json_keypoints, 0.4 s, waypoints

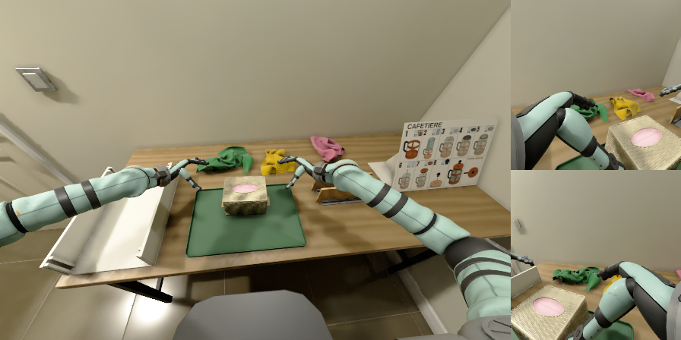R 504 -135 998, 2 80 -60, 100 4 8, 81, tips 12 -17 100, 17 92 103, 4 96 102. L 516 145 997, -2 -80 -60, -99 10 -9, 81, tips 12 17 100, 17 -92 103, 3 -96 101. Base. Head -4 43. Camera 106 -6 1443, 69 -5 -73, -7 -100 0
{"right": {"points": [501.7, -230.6, 1069.9, 454.0, -136.7, 993.6, 554.2, -132.9, 1001.9], "thumb": [12.0, -17.3, 99.5], "index": [17.5, 91.8, 103.1], "middle": [3.5, 96.0, 101.6]}, "left": {"points": [518.7, 240.7, 1069.8, 465.9, 150.1, 992.8, 565.6, 140.2, 1001.8], "thumb": [12.2, 17.0, 100.1], "index": [17.3, -92.0, 103.0], "middle": [2.9, -96.5, 101.5]}, "base": [0.0, 0.0, 0.000], "head": [-0.071, 0.752]}

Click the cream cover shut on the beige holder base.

{"right": {"points": [500.6, -264.1, 1081.9, 453.0, -167.5, 1008.8, 553.0, -164.0, 1017.4], "thumb": [12.9, -17.1, 99.7], "index": [17.7, 95.2, 100.6], "middle": [3.0, 96.2, 101.5]}, "left": {"points": [517.8, 274.9, 1082.2, 464.6, 181.3, 1009.2, 564.2, 171.3, 1018.8], "thumb": [12.7, 16.7, 100.1], "index": [17.5, -95.6, 101.4], "middle": [3.0, -96.2, 101.5]}, "base": [0.1, -0.1, 0.000]}
